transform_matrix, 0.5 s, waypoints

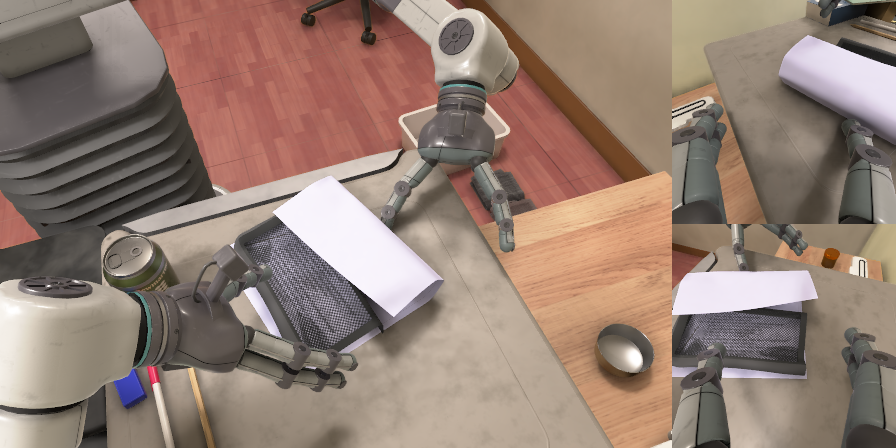R 622 118 92, 0 74 -67, 99 8 9, 126, tips 0 -75 146, 12 74 147, -12 74 146. L 595 335 51, 62 -58 -53, -72 -69 -8, 126, tips 0 75 145, 12 -74 147, -12 -74 147. Camera 875 51 571, -55 27 -79, 51 86 -7
right matrix: -0.119 0.993 -0.001 0.622 0.665 0.081 0.742 0.118 0.737 0.087 -0.670 0.092; gripper: 0.126; thumb: 0.000 -0.075 0.146; index: 0.012 0.074 0.147; middle: -0.012 0.074 0.146
left matrix: 0.319 -0.720 0.616 0.595 -0.435 -0.689 -0.580 0.335 0.842 -0.083 -0.533 0.051; gripper: 0.126; thumb: 0.000 0.075 0.145; index: 0.012 -0.074 0.147; middle: -0.012 -0.074 0.147

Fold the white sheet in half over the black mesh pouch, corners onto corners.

right matrix: -0.125 0.992 0.005 0.636 0.665 0.081 0.742 0.096 0.736 0.096 -0.670 0.048; middle: -0.012 0.074 0.147
left matrix: 0.312 -0.732 0.606 0.606 -0.440 -0.676 -0.591 0.335 0.842 -0.082 -0.533 0.053; thumb: 0.000 0.076 0.146; middle: -0.012 -0.073 0.147
